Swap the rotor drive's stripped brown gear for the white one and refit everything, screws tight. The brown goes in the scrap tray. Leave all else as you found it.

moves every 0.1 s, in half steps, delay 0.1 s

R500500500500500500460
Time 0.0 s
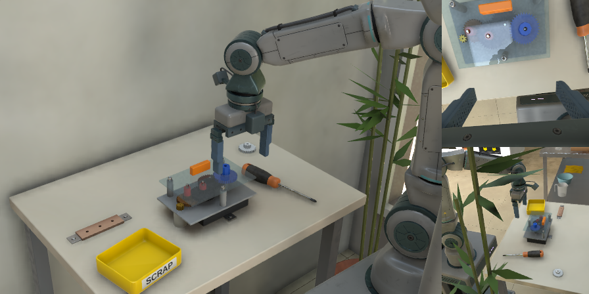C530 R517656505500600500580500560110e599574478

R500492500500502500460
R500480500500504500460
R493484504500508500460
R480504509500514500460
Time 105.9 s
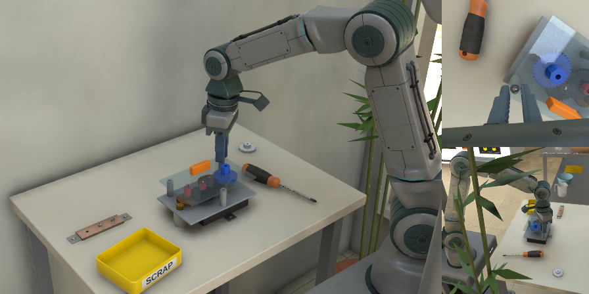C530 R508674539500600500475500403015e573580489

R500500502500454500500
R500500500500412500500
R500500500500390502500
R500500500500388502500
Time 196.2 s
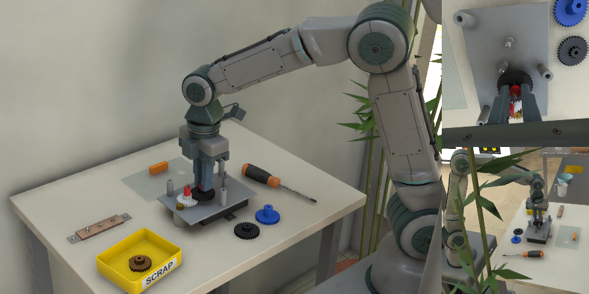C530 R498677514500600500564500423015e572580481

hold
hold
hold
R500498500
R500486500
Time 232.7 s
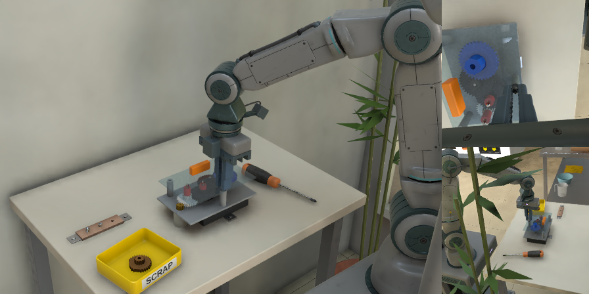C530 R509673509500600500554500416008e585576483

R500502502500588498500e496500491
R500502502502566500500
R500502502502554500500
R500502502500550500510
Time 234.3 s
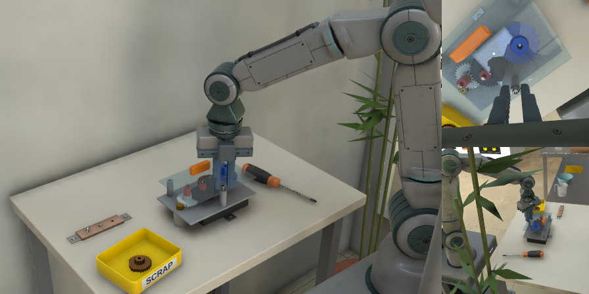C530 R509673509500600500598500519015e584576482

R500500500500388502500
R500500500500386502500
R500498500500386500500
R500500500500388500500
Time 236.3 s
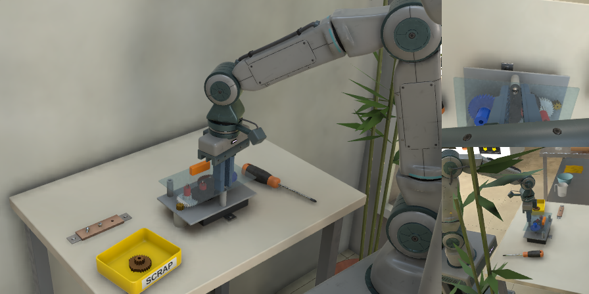C530 R509673509500600500436500423015e586576485

R500500502
R500500500500502500485
R500500500500530500500
R500500500500574500500
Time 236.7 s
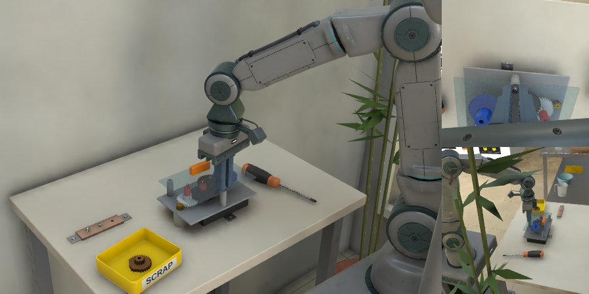C530 R509673509500600500434500425008e586576485

R500500500500602500500
R500500500500610500500
R500500500500612500500
R500500500500614500500
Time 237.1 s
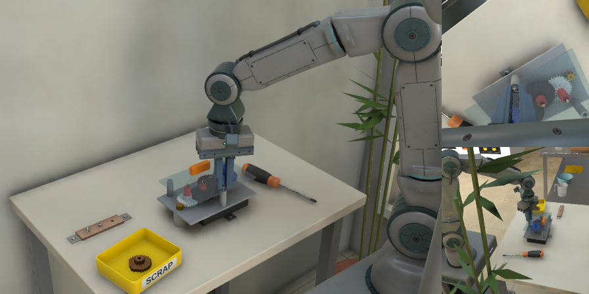C530 R509673509500600500401500489008e586576485

R500500500500614498500
R500500500500614498500
R498500500500612500500e496500491
R498500500500612500500
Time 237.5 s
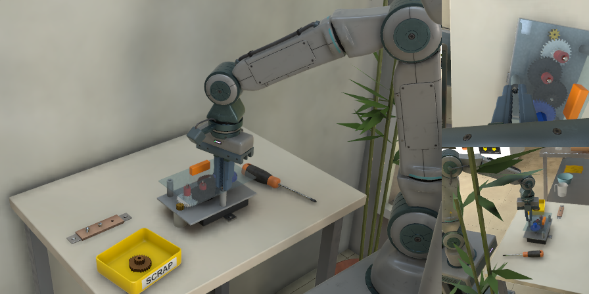C530 R509673509500600500425500567008e585576484

R498500500500612500500
R498500500500614500500
R498500500500614500500
R498500500500612500500
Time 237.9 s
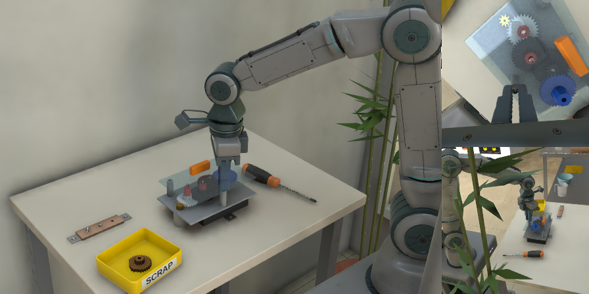C530 R509673509500600500499500600008e585576483

R499500502500612500500
R499500502500614500500
R499500502502614500500
R499500502502612500500
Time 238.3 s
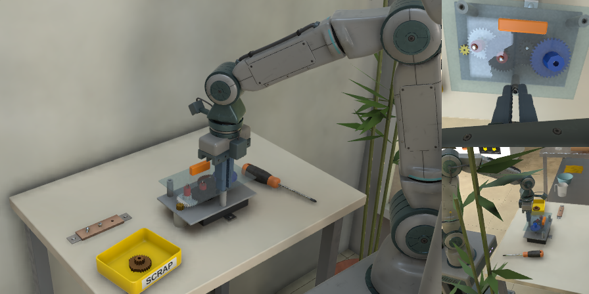C530 R509673509500600500573500568008e585576483

R499500502500612500500
R499500502500614500500
R499500502500614500500
R499500502500612500500
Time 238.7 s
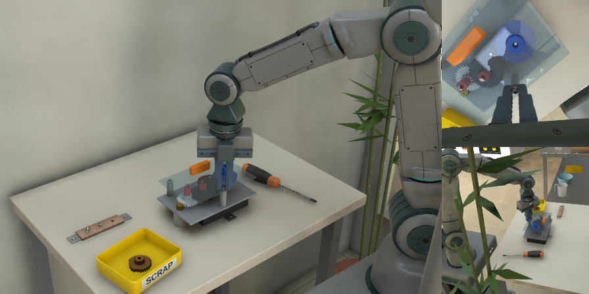C530 R509673509500600500600500492008e585576482

R499500502500612500500
R500500502500614498500
R500500502501614498500
R500500502501612498500
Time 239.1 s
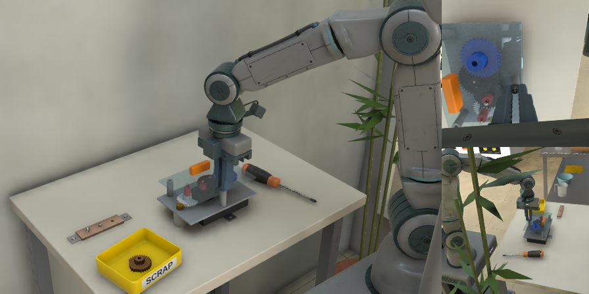C530 R509673509500600499561499421008e584576482

R500500502500612500500
R500500502500612500510e498502490
R500500502500556500507
R500500500500466500500
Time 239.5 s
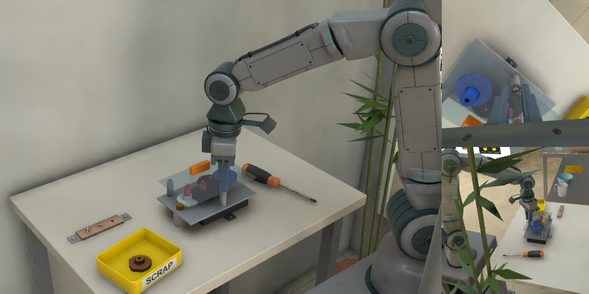C530 R509673509500600500487500401018e584576481

R500500502500406500500
R500500500500388502500
R500500500500388502500
R502500500500388502500
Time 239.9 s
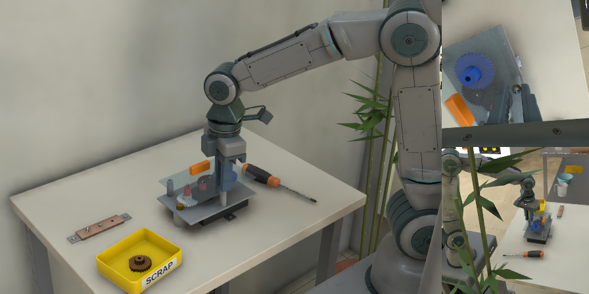C530 R509673509500600500549500413015e584577481

R500500500500386500500
R500500500500386500500
R500500500500388500500
R500500500500388502500
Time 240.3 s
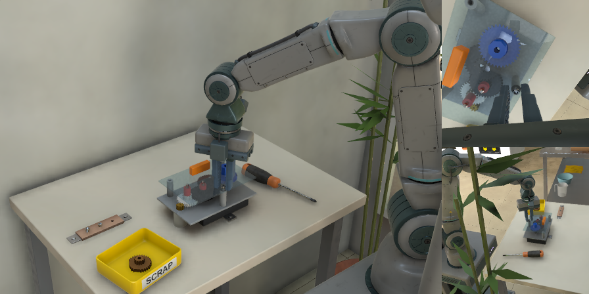C530 R509674509500600500598500478015e584577482

R500498500500386502500
R500500500500386500500
R500500500500388500500
R500500500500388500500
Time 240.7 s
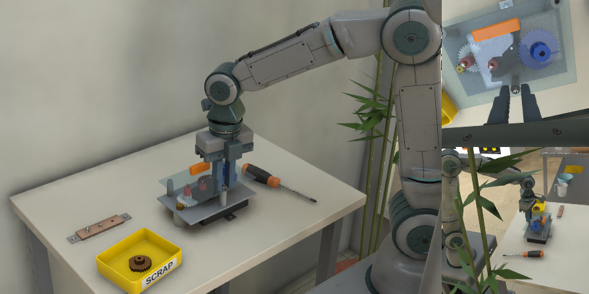C530 R509674509500600500582500558015e585577482

R502500500500388500500
R500500500500388500500
R500500500500386500500
R500500500500386500500
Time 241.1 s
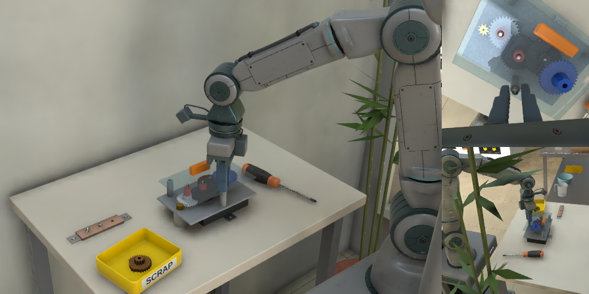C530 R509673509500600500513500599015e585577483

R500500502500388500500
R500500500498388500500
R500500500498388500500
R500500500500386502500
